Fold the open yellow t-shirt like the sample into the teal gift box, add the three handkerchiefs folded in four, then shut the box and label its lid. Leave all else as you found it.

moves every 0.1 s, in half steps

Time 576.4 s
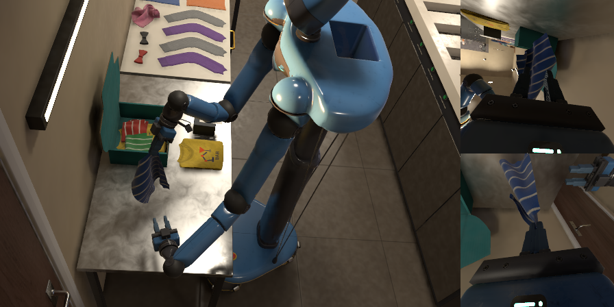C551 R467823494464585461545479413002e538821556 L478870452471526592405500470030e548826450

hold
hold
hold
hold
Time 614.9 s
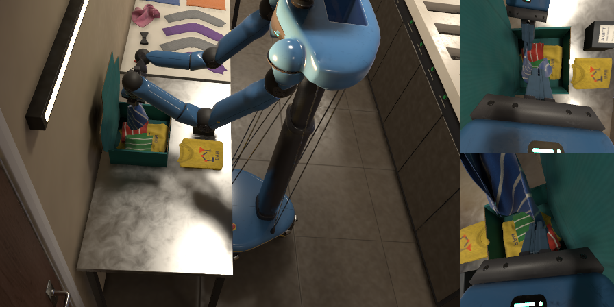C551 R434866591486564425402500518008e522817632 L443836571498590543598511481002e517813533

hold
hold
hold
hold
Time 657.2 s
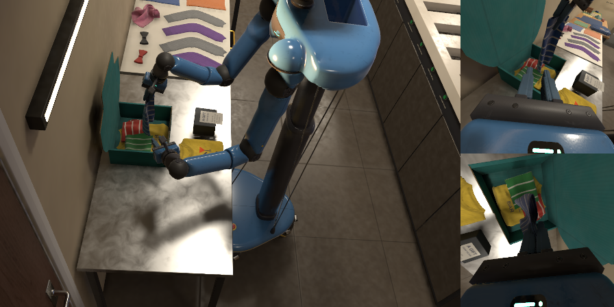C551 R452840581466594500406466501007e535823611 L468845530457534584589500546020e564834517

hold
hold
hold
hold
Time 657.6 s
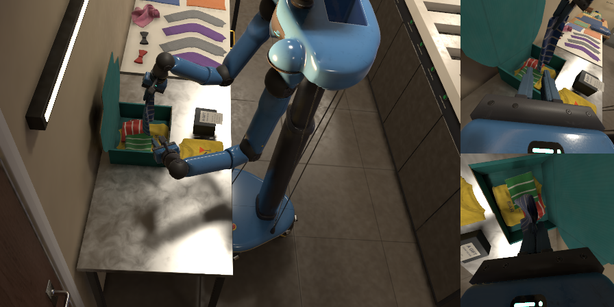C551 R452840581466594500406466501007e535823611 L468845530457534584589500546020e564834517

hold
hold
hold
hold
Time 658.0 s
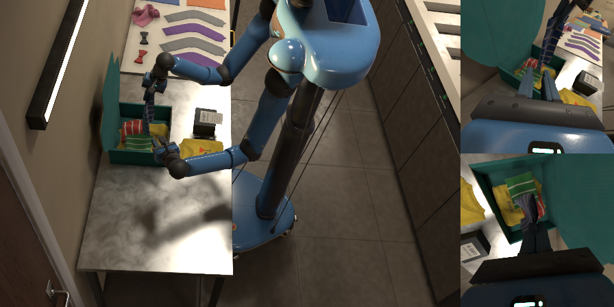C551 R452840581466594500406466501007e535823611 L468845530457534584589500546020e564834517

hold
hold
hold
hold
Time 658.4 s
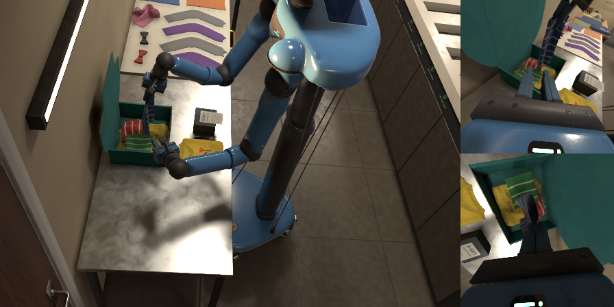C551 R452840581466594500406466501007e535823611 L468845530457534584589500546020e564834517

hold
hold
hold
hold
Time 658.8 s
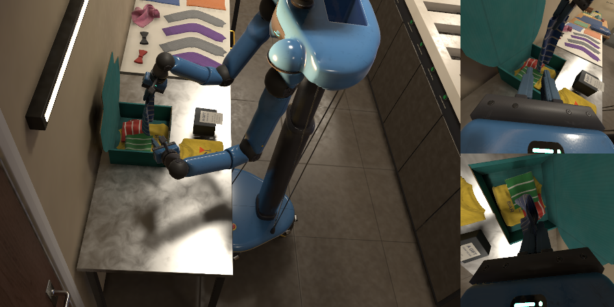C551 R452840581466594500406466501007e535823611 L468845530457534584589500546020e564834517

hold
hold
hold
hold
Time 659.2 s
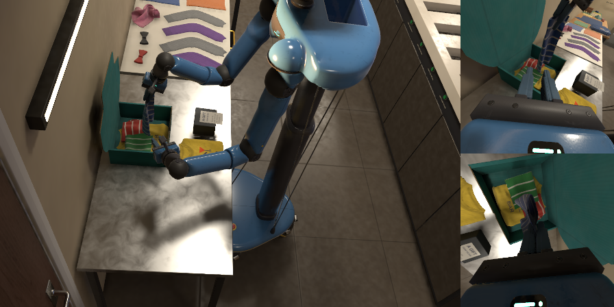C551 R452840581466594500406466501007e535823611 L468845530457534584589500546020e564834517

hold
hold
hold
hold
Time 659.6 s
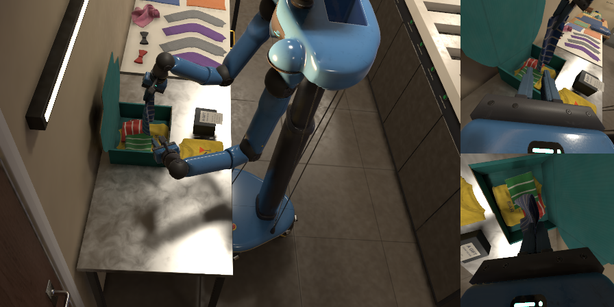C551 R452840581466594500406466501007e535823611 L468845530457534584589500546020e564834517

hold
hold
hold
hold
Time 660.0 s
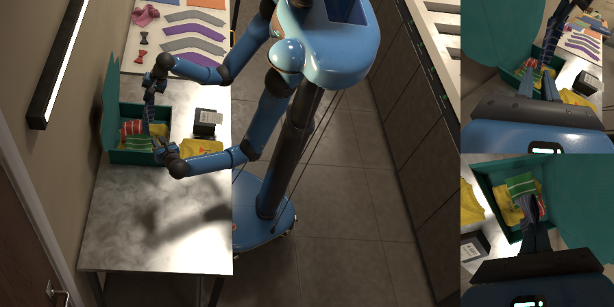C551 R452840581466594500406466501007e535823611 L468845530457534584589500546020e564834517

hold
hold
hold
hold
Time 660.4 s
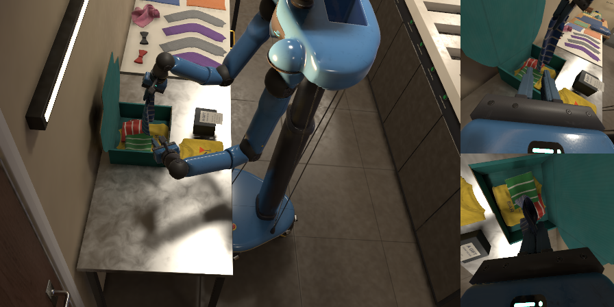C551 R452840581466594500406466501007e535823611 L468845530457534584589500546020e564834517

hold
hold
hold
hold
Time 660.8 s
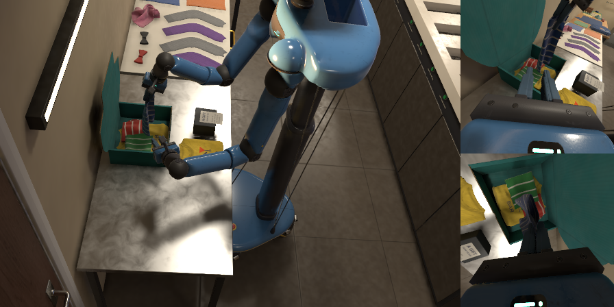C551 R452840581466594500406466501007e535823611 L468845530457534584589500546020e564834517

hold
hold
hold
hold
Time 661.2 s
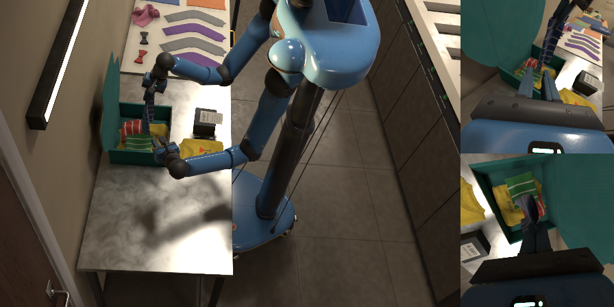C551 R452840581466594500406466501007e535823611 L468845530457534584589500546020e564834517

hold
hold
hold
hold
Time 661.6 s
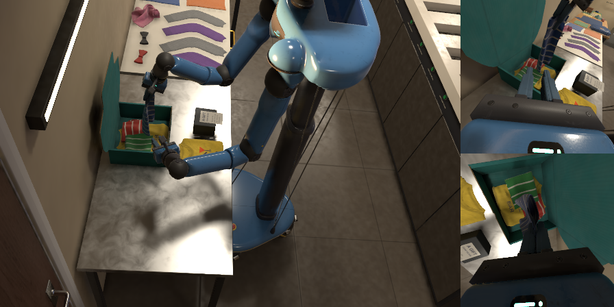C551 R452840581466594500406466501007e535823611 L468845530457534584589500546020e564834517

hold
R504506500
R506514499
R508520497
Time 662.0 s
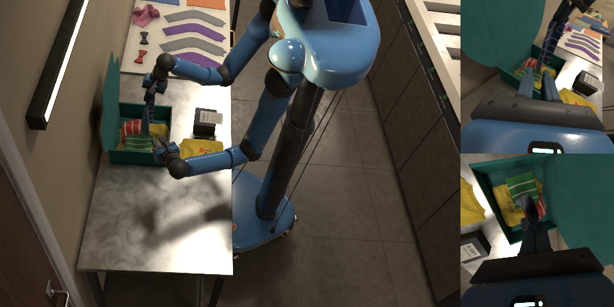C551 R452842581466594500406466501007e536823611 L468845530457534584589500546020e564834517

R508526497
R506528499
R500530500500500498500
R498530500
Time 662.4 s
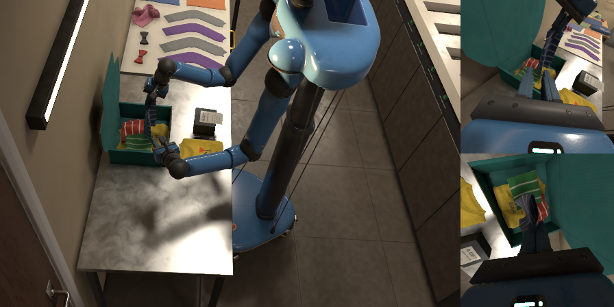C551 R453848580467594500406467501007e539825612 L468845530457534584589500546020e564834517

R494528501500500498500
R490524501500500498500
R482520500500500498500
R478520500
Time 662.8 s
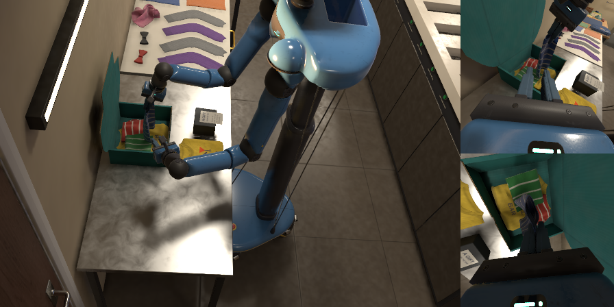C551 R451853580468595501405468501007e538824612 L468845530457534584589500546020e564834517

R476518500500500498500
R474514500
R474512502
R474512502
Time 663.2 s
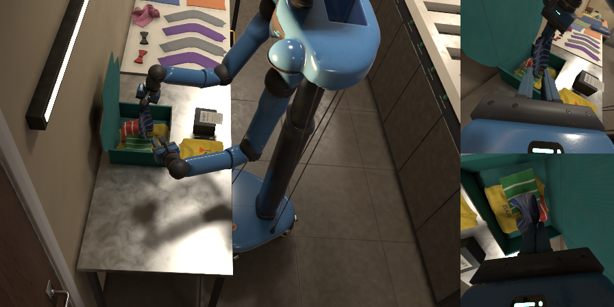C551 R445857581470595501405470501007e534822612 L468845530457534584589500546020e564834517

R474512500
R474514500
R474514500500500502500
R476516500
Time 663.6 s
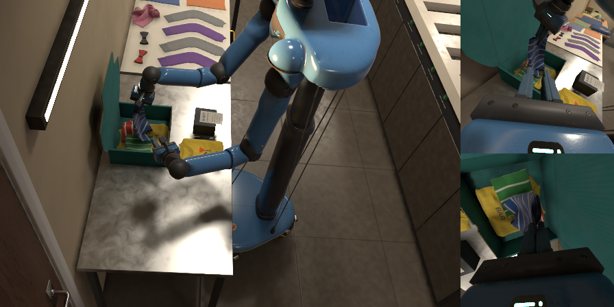C551 R439860581469595501405469501007e530820611 L468845530457534584589500546020e564834517

R476516500500500504500
R476516500
R476518502500500504500
R476518502
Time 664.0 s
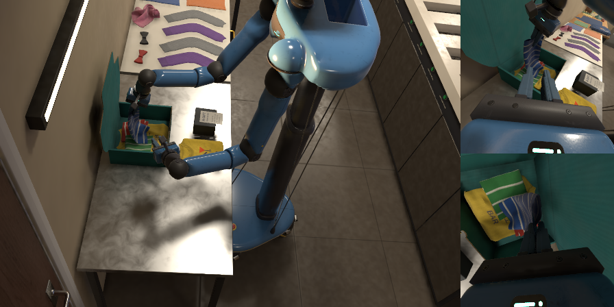C551 R434865581467594501406467501007e527818610 L468845530457534584589500546020e564834517

R478518500500500504500
R478518500500500504500
R478520500499500506500
R478520500499500506500
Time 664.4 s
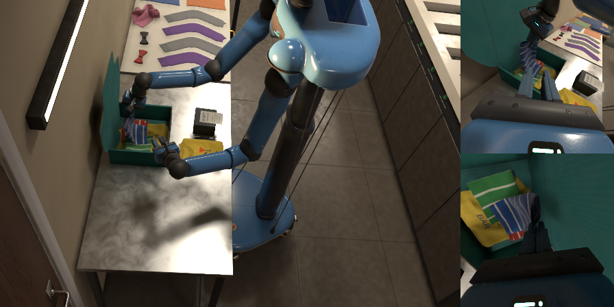C551 R428869581464593500407464501006e524815610 L468845530457534584589500546020e564834517

R482522502499500506500
R484522501499500506500
R486524501499500506500
R486524499499500506500
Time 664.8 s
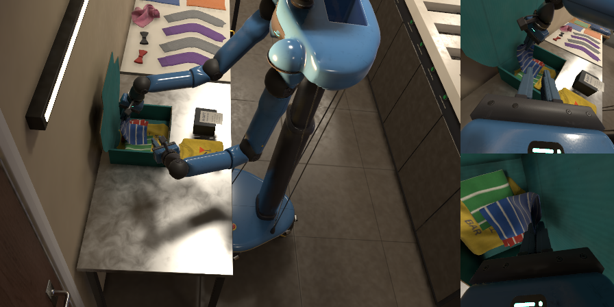C551 R425874581460592500408460501007e522814609 L468845530457534584589500546020e564834517

R488526499501500506500
R492522499501500506500
R496516500499500506500
hold
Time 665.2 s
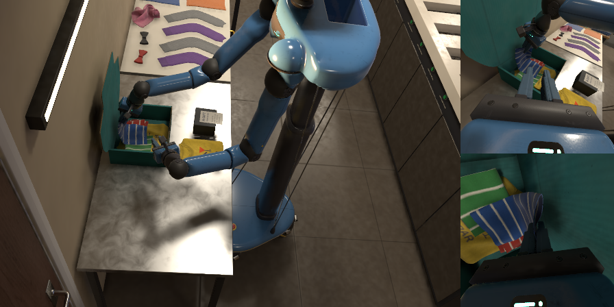C551 R422879581456590501410456501007e522814609 L468845529457534584589500546020e564834517

R502502502
hold
hold
hold
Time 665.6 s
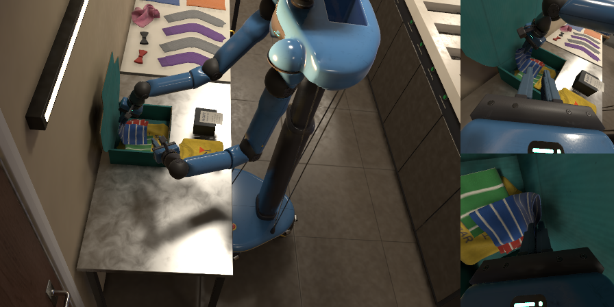C551 R423880581456590500410456501007e522814609 L468845530457534584589500546020e564834517

hold
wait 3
R498504500500500502500
R498512500499498506500
R498518500501498510500
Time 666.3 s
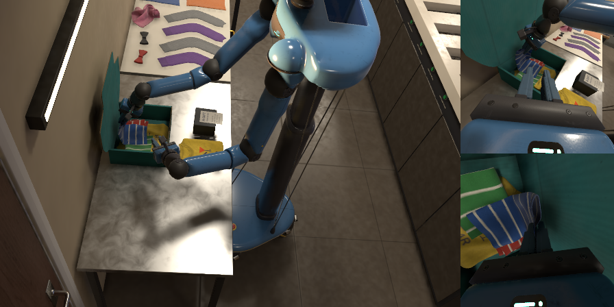C551 R422881581453588500412453500007e522814609 L468845530457534584589500546020e564834517

R498522502501498512500
R498522502499498514500
R502522502499496512500
R508522503501496510500
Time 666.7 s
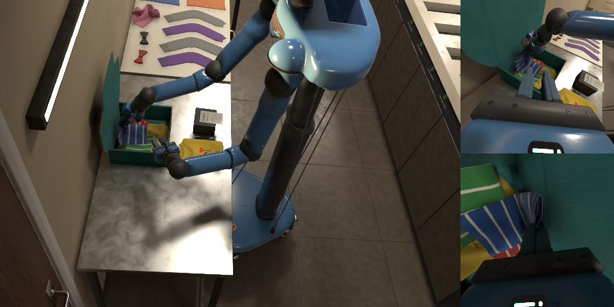C551 R422886581446584499416446498007e525817610 L468845530457534584589500546020e564834517

R512522503501496510500
R516518503499496508500
R518514505499496506500
R522512506500496502500
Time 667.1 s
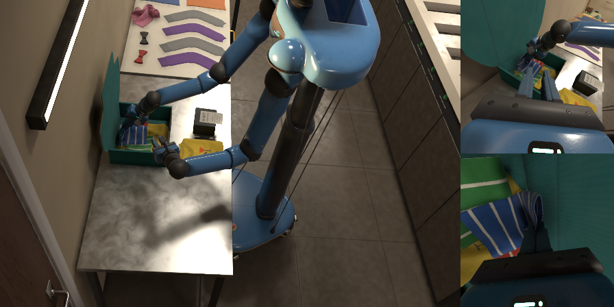C551 R426890582441581497419441496007e531821612 L468845530457534584589500546020e564834517

R524510504500496500500
R524510504500496500500
R526510504
R526510504500498498500
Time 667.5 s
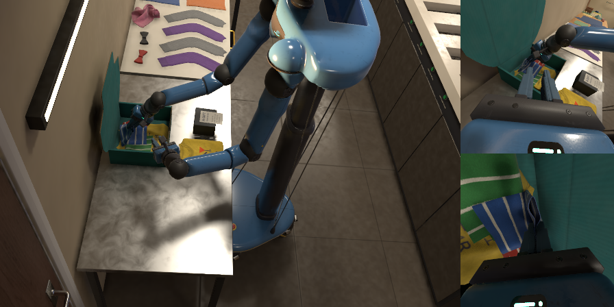C551 R431893583442581496419442494007e536824614 L468845530457534584589500546020e564834517

R526512502500496498500
R524514502500496498500
R522512504500496496500
R524514504501498494500
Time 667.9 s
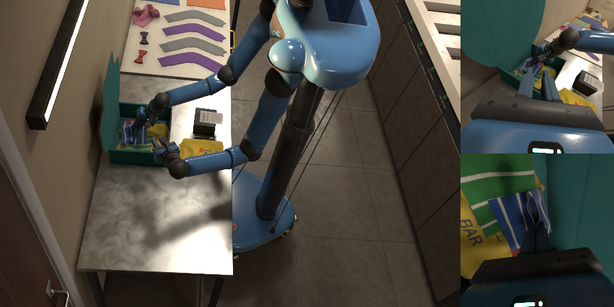C551 R436895584444583494418444491007e540826616 L468845530457534584589500546020e564834517

R524516504501500494500
R518512502501500494500
R512510501
R506504501500500498500
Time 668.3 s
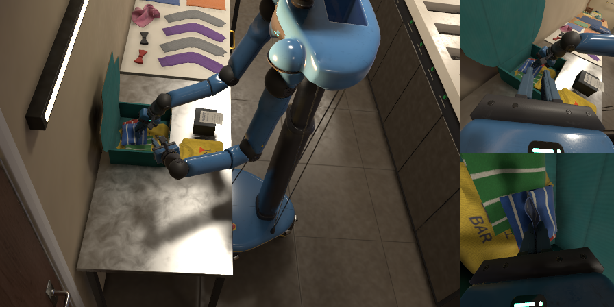C551 R440898584447585495416447491007e542827617 L468845530457534584589500546020e564834517

hold
hold
R500500500
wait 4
R502500500500500504500
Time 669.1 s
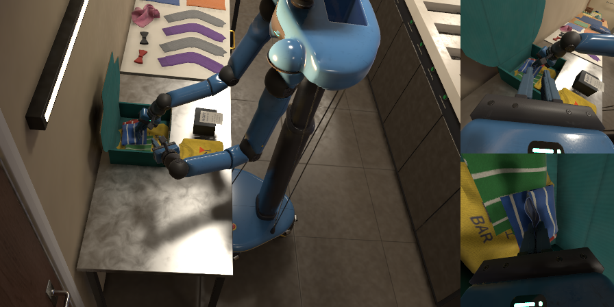C551 R440898584447584495416446491007e542827617 L468845530457534584589500546020e564834517

R506500501499502508500
R508500501499504508500
R506500501499504508500
R504500500499502506500
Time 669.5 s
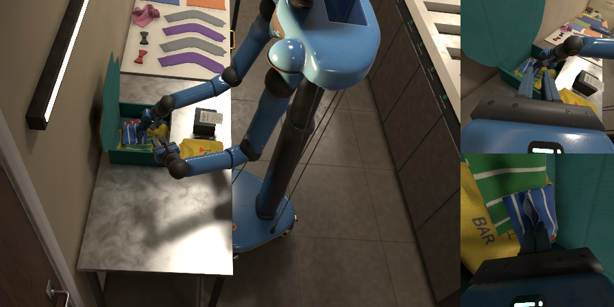C551 R441898584442581496419442493007e545828617 L468845530457534584589500546020e564834517

hold
hold
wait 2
R500500500500500500512
hold
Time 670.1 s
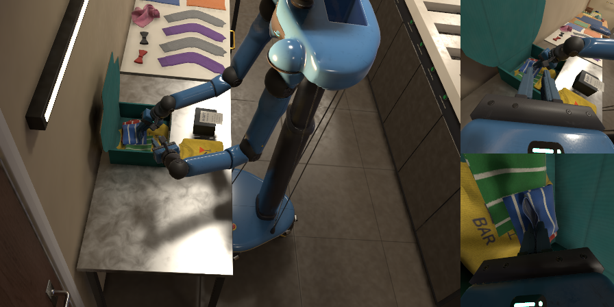C551 R441899584441581495419441493007e546829617 L468845530457534584589500546020e564834517

hold
hold
hold
hold
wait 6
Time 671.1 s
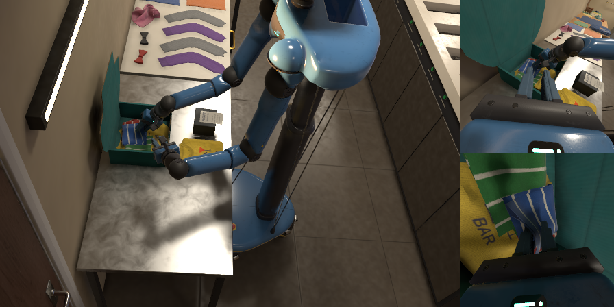C551 R441898584441581495419441493019e546829617 L468845530457534584589500546020e564834517

R504494500
R510486501
R516480501
R518476502
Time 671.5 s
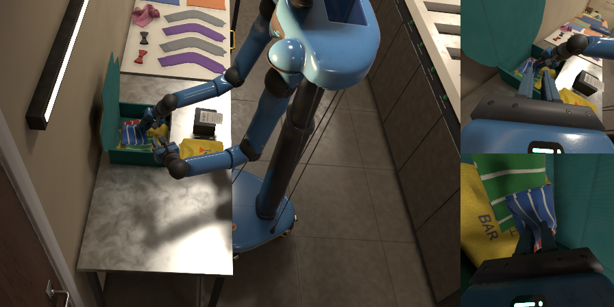C551 R443895584441581495419441494019e549830618 L468845530457534584589500546020e564834517

R520474502
R522474502
R520472502
R518474502
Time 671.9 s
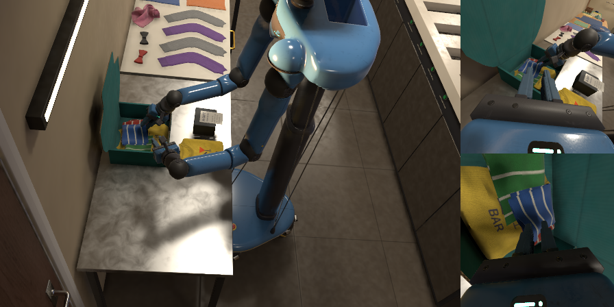C551 R448889585441581495419441494019e554831620 L468845530457534584589500546020e564834517

R516472501500502500500
R516472501500504498500
R514470503500504498500
R514470505500504498500
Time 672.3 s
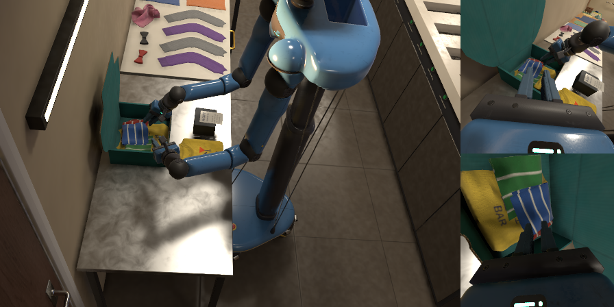C551 R451883585442581497419442496019e557832621 L468845530457534584589500546020e564834517

R514470505500506498500
R512470505500506498500
R510470505500506498500
R507470507500506498500
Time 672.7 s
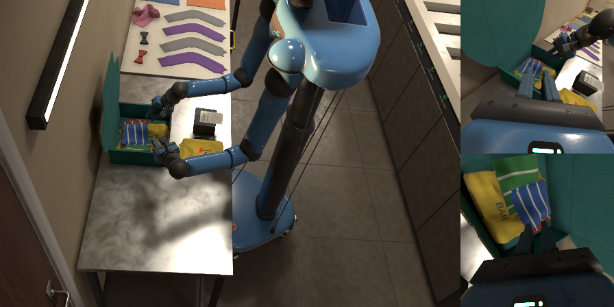C551 R454876587443582499418443499019e559833622 L468845530457534584589500546020e564834517

R506474504500504498500
R504480504500502498500
hold
hold
